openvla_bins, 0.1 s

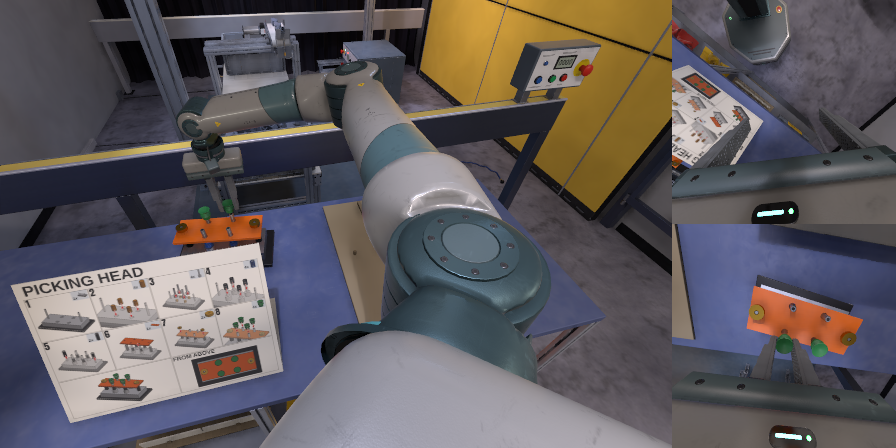R -294 -52 851, -2 66 75, -97 17 -17, 27. L -465 259 236, 0 71 70, -46 62 -63, 128. Base. Head -62 45. Camera 718, 0 -71 -70

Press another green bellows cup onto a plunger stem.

128 128 128 128 128 128 0 128 128 128 128 128 128 255 128 128 128 128 128
